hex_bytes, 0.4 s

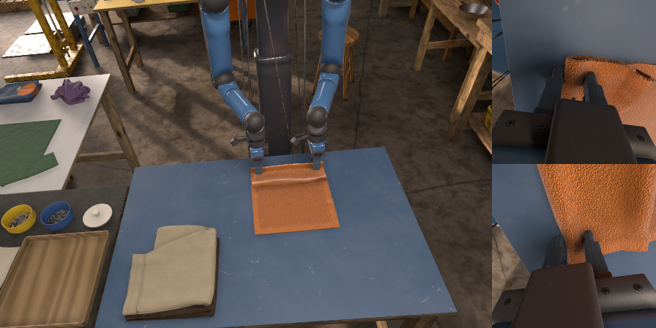R -39 1074 1028, 0 99 -13, 3 -13 -99, 29. L 193 1073 1036, 1 99 -13, 4 -13 -99, 31. Base. Camera 1911, -6 71 70, 100 8 0

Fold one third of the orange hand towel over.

80E84780D8057F2800DBE7FF8438197F57FE800DB1800800800
